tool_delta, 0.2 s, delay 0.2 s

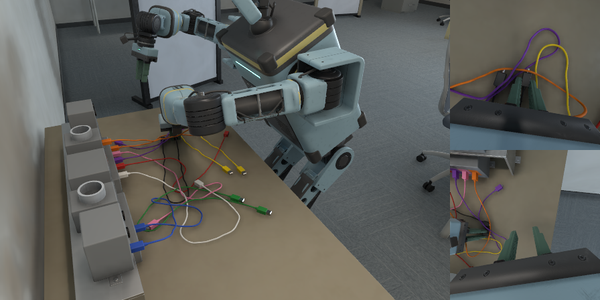R -328 488 1311, -21 96 -21, -68 1 73, 32. L -190 665 1157, -11 90 43, 97 -1 25, 16. Base. Camera 680, 0 53 85, 100 0 0

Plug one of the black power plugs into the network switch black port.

R500500500 L501502498500500500492 B500500500
